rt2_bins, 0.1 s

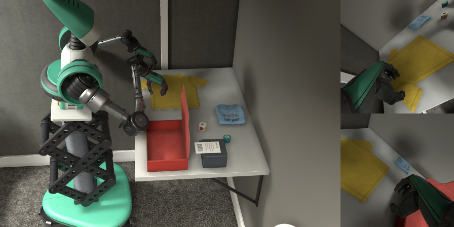R 408 0 157, 0 -1 -100, 100 -7 0, 36, tips 15 21 124, 21 72 126, 4 72 125, -12 73 122, -28 75 109. L 398 285 127, 0 -1 -100, -99 10 0, 42, tips 15 -18 124, 21 -75 125, 4 -75 125, -12 -76 122, -27 -78 109. Base. Camera 142 -1758 1381, 15 78 -61, 98 -19 0

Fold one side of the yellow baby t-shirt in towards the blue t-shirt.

0 129 138 120 129 128 125 158 128 128 128 128 128 128 128 128 128 128 128 128 128 128 128 126 132 123 128 128 127 143 128 128 128 128 128 128 128 128 128 128 128 128 128 128 128 128 128 128
